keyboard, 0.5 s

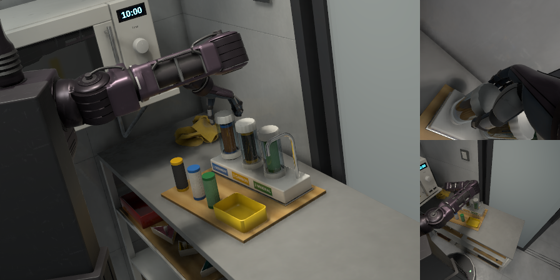R -83 661 1616, 0 100 0, 87 0 50, 63, tips 13 1 105, 18 77 105, 3 77 105, -11 77 102, -22 76 91. Base. Camera 845, -8 41 91, 98 18 0

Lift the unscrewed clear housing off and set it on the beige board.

> x16 thumb -1 9 0 index 1 -8 0 middle 0 -5 0 ring 0 -5 0 little 0 -7 2
